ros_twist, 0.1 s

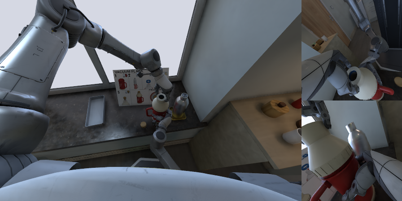R 515 -44 99, 81 39 -44, 43 -90 0, 94, tips 9 -6 133, 26 105 137, 7 103 136, -10 102 133. L 518 -43 262, 0 1 -100, 62 79 1, 36, tips 12 -12 134, 16 -80 135, 7 -48 68, -11 -45 61. Base. Head 3 54. Camera 128 4 770, 58 3 -81, 5 -100 0

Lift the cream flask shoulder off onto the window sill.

right_twist: {linear: {x: 0.000, y: 0.000, z: 0.000}, angular: {x: 0.00, y: 0.00, z: 0.00}}
right_gripper: {position: 0.080}
right_thumb: {thumb_x: 0.000, thumb_y: 0.000, thumb_z: 0.000}
right_index: {index_x: 0.000, index_y: 0.000, index_z: 0.000}
right_middle: {middle_x: 0.000, middle_y: 0.000, middle_z: 0.000}
right_ring: {ring_x: 0.000, ring_y: 0.000, ring_z: 0.000}
left_twist: {linear: {x: 0.009, y: -0.002, z: 0.002}, angular: {x: 0.01, y: 0.02, z: 1.87}}
left_gripper: {position: 0.021}
left_thumb: {thumb_x: -0.001, thumb_y: 0.003, thumb_z: -0.009}
left_index: {index_x: 0.000, index_y: 0.000, index_z: 0.000}
left_middle: {middle_x: 0.000, middle_y: 0.000, middle_z: 0.000}
left_ring: {ring_x: 0.000, ring_y: 0.000, ring_z: 0.000}
cmd_vel: {linear: {x: 0.000, y: 0.000}, angular: {z: 0.00}}
head: {pan: 0.00, tilt: 0.00}
